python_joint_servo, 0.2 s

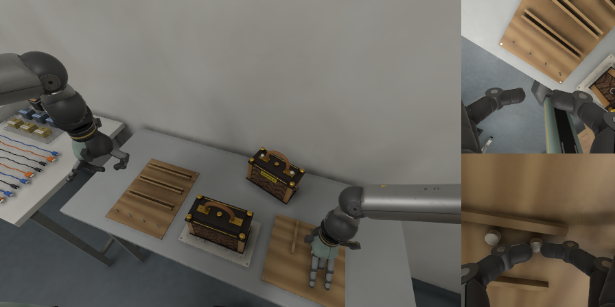R joints 79 47 -124 112 -52 -22 -30, 379 -250 8, 0 0 -100, -100 1 0, 7, tips 0 -15 129, 23 96 135, 0 10 130, -23 95 136. L joints 116 64 -122 106 -79 8 -125, 484 402 252, 0 0 -100, 27 -96 0, 25, tips 0 22 129, 23 -98 133, 0 -21 131, -23 -103 129. Torso joints 861. Base. Camera 133 8 760, 66 6 -75, 9 -100 0
right.servo_j([1.379, 0.824, -2.163, 1.951, -0.913, -0.378, -0.528])
right.gripper.move(0.007)
right.move_thumb(0.000, -0.015, 0.129)
right.move_index(0.023, 0.096, 0.135)
right.move_middle(0.000, 0.010, 0.130)
right.move_ring(-0.023, 0.095, 0.136)
left.servo_j([2.027, 1.120, -2.133, 1.848, -1.374, 0.142, -2.185])
left.gripper.move(0.025)
left.move_thumb(0.000, 0.022, 0.129)
left.move_index(0.023, -0.098, 0.133)
left.move_middle(0.000, -0.021, 0.131)
left.move_ring(-0.023, -0.103, 0.129)
torso.move(0.861)
base.move(0.000, 0.000, 0.000)

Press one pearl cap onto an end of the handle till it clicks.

right.servo_j([1.424, 0.850, -2.146, 2.011, -0.969, -0.365, -0.490])
right.gripper.move(0.000)
right.move_thumb(0.000, -0.009, 0.126)
right.move_index(0.023, 0.093, 0.138)
right.move_middle(0.000, 0.000, 0.125)
right.move_ring(-0.023, 0.093, 0.138)
left.servo_j([2.028, 1.122, -2.133, 1.849, -1.374, 0.142, -2.185])
left.gripper.move(0.026)
left.move_index(0.023, -0.102, 0.129)
left.move_ring(-0.023, -0.102, 0.129)
